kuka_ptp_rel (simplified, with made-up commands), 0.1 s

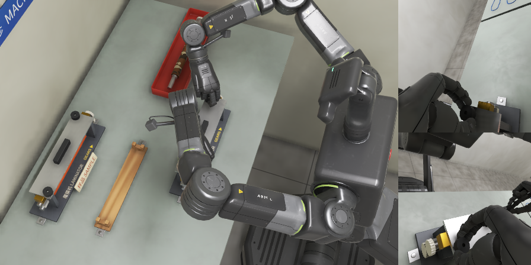R joints 128 29 -126 80 -24 80 79, 485 -131 116, -1 0 -100, -67 75 0, 20, tips 15 30 124, 24 63 125, 7 66 125, -10 43 56, -22 42 51. L joints 122 17 -111 87 123 -114 -163, 447 133 117, 0 0 -100, 67 -75 -1, 20, tips 15 -29 124, 23 -64 124, 6 -66 125, -10 -43 56, -22 -42 51. Torso joints 180. Base. Camera 219 784 1456, 16 -49 -85, -95 -33 1

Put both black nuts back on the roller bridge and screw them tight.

R: PTP_REL {A1 -0.21, A2 -0.32, A3 0.25, A4 -0.50, A5 -0.13, A6 0.86, A7 -0.79}
R: GRIP(18.6)
R: SET_thumb({thumb_x -0.9, thumb_y -5.6, thumb_z 1.5})
R: SET_index({index_x 0.5, index_y 2.6, index_z 1.0})
R: SET_middle({middle_x -0.3, middle_y 3.1, middle_z 1.0})
R: SET_ring({ring_x 0.1, ring_y -0.1, ring_z 1.5})
L: PTP_REL {A1 -0.06, A2 0.02, A3 0.00, A4 -0.46, A5 0.46, A6 -0.06, A7 0.74}
L: GRIP(20.8)
L: SET_thumb({thumb_x 0.5, thumb_y 3.8, thumb_z 0.6})
L: SET_index({index_x 0.0, index_y -1.2, index_z 0.0})
L: SET_middle({middle_x 0.1, middle_y -2.6, middle_z 0.6})
